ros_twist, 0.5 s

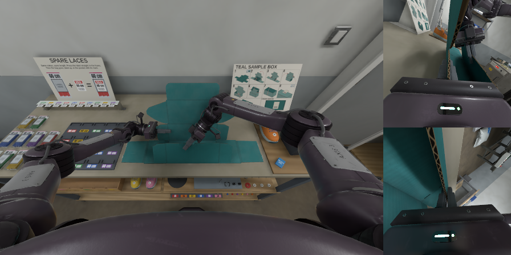R 446 30 928, -46 62 -64, -82 -1 58, 3. L 554 126 922, -1 -100 -4, -94 0 33, 2. Base. Head 0 52. Camera 133 1 1494, 61 0 -79, 0 -100 0

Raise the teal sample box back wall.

right_twist: {linear: {x: 0.009, y: 0.001, z: -0.007}, angular: {x: 0.00, y: 0.13, z: 0.00}}
right_gripper: {position: 0.000}
left_twist: {linear: {x: 0.001, y: 0.002, z: -0.001}, angular: {x: 0.00, y: 0.01, z: -0.01}}
left_gripper: {position: 0.000}
cmd_vel: {linear: {x: 0.000, y: 0.000}, angular: {z: 0.000}}
head: {pan: 0.00, tilt: 0.00}
